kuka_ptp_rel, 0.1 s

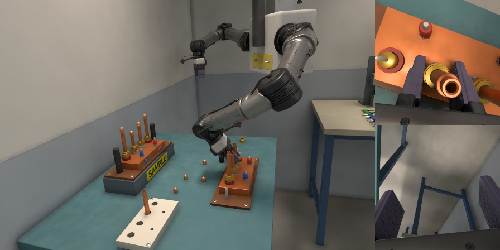R joints 5 102 -13 138 -87 76 -135, 308 -398 323, 0 0 -100, 0 -100 0, 94. L joints 62 49 -99 97 88 -97 32, 354 315 77, -61 22 -76, 34 94 0, 31. Torso joints 499. Base. Camera 675 1197 519, -16 -94 -30, -98 19 -8

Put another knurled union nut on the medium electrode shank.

L: GRIP(0.0)
